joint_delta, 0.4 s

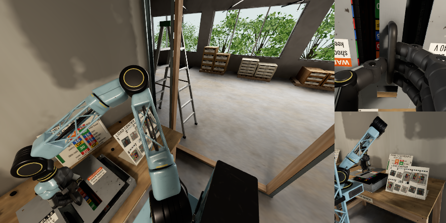R joints 41 44 84 125 -51 61 -19, 517 193 192, 0 0 -100, -1 100 0, 4, tips 0 -15 175, 30 13 178, 0 13 177, -30 14 178. Torso joints 525. Base. Camera -12 129 835, 44 -70 -56, -84 -53 0

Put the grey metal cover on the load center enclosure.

R569514492535467484467496t500522489i500487495m500487495r500486494 T501 B500500500
